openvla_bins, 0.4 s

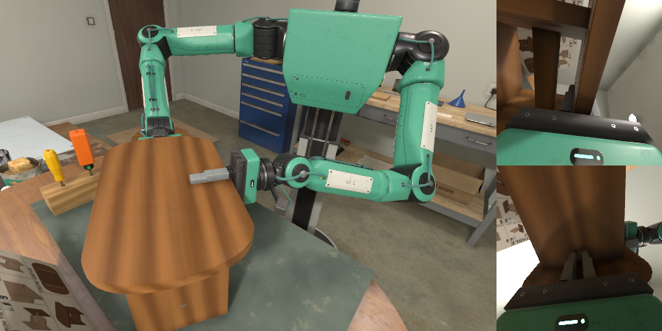R -200 2 612, 32 53 -79, 94 -13 30, 13. L -100 37 501, -94 13 -32, 7 -85 -53, 18. Base. Camera 772, 6 -85 -53

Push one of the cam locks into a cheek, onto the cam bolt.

131 133 121 128 128 128 20 128 128 128 128 128 128 0 128 128 128
